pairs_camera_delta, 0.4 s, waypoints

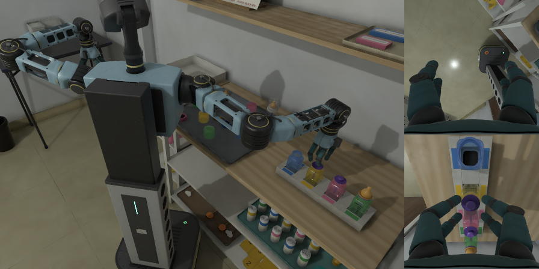R 455 91 1070, 0 78 63, 77 -40 50, 34, tips 19 -25 131, 19 25 131, -19 25 131, -19 -26 131. L -525 -304 1347, 0 78 62, 99 11 -13, 112, tips 19 66 131, 19 -66 131, -19 -66 131, -19 66 131. Base. Camera 893, 0 -78 -62

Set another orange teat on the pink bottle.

R: position x=-40 y=-66 z=+50 rotation rx=-0.8 ry=+0.5 rz=+0.0 grip=-6 thumb thumb_x=+0 thumb_y=+4 thumb_z=-1 index index_x=+0 index_y=-4 index_z=-1 middle middle_x=+0 middle_y=-5 middle_z=-1 ring ring_x=+0 ring_y=+5 ring_z=+0 | L: position x=+0 y=+0 z=+1 rotation rx=+0.0 ry=+0.0 rz=-0.1 | base forward=+0 left=+0 turn_left=+0.0
